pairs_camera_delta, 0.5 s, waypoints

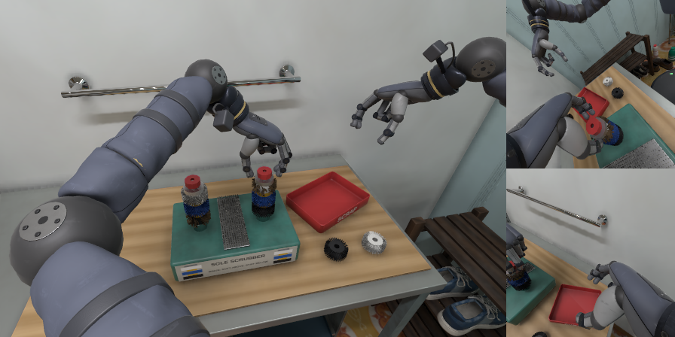R 266 -88 616, -40 82 40, -39 -55 74, 65, tips 15 7 124, 24 87 126, 6 87 125, -10 40 67, -21 39 60. L 24 4 584, 0 80 60, -98 11 -15, 46, tips 15 -16 124, 24 -77 125, 6 -77 125, -10 -40 67, -22 -39 60. Base. Camera 576, 0 -80 -60

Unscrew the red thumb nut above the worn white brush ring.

R: position x=-1 y=+0 z=+1 grip=-1 thumb thumb_x=+0 thumb_y=+0 thumb_z=+0 middle middle_x=+0 middle_y=+0 middle_z=+0 ring ring_x=+1 ring_y=+0 ring_z=+0 little little_x=+0 little_y=+0 little_z=+0 | L: position x=+1 y=-1 z=+0 grip=-35 thumb thumb_x=+1 thumb_y=-24 thumb_z=-5 index index_x=-1 index_y=+16 index_z=-2 middle middle_x=+0 middle_y=+15 middle_z=-3 ring ring_x=+0 ring_y=+0 ring_z=-2 little little_x=+1 little_y=+0 little_z=-2 | base forward=+0 left=+0 turn_left=+0.0
